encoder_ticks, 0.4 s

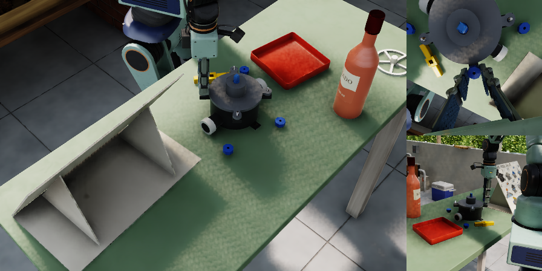R joints 74 24 20 115 -12 43 -72, 260 -362 108, 0 0 -100, 42 -91 0, 25. Torso joints 431. Camera 590 -1219 992, -23 60 -77, 93 36 0
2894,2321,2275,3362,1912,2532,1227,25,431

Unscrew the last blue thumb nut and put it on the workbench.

3005,2340,2415,3366,1819,2540,743,18,432
